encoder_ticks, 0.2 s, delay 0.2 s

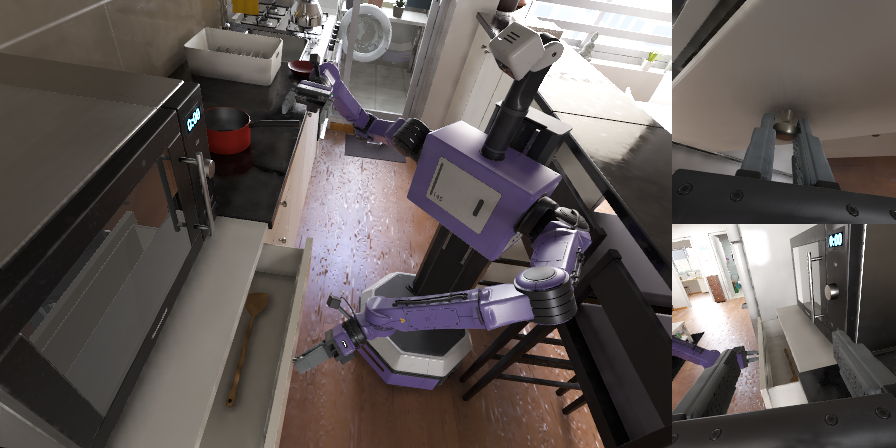R joints 143 124 79 128 108 64 -45, 402 -382 395, 81 59 -7, 59 -81 3, 94. L joints 104 18 47 87 -1 45 54, 709 59 62, 89 -22 -40, -45 -48 -75, 21. Torso joints 593. Camera 952 324 856, -52 -50 -69, -76 64 12
3673,3459,2952,3509,3277,2781,1539,94,3230,2258,2578,3034,2040,2564,2658,21,593

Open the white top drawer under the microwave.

3673,3462,2955,3511,3276,2784,1539,94,3309,2438,2516,3283,1913,2648,2662,0,593
